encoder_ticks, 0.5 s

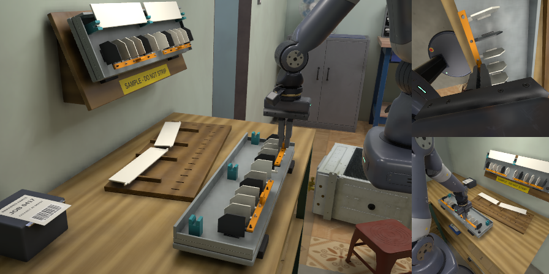R joints -21 31 111 -1 38 -68, 380 119 106, -1 -2 -100, 100 0 -1, 5. Torso joints 530. Base. Camera 265 1096 467, 30 -89 -34, -94 -33 2
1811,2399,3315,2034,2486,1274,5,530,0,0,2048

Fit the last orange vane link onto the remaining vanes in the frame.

1814,2400,3314,2034,2486,1271,0,530,0,0,2048
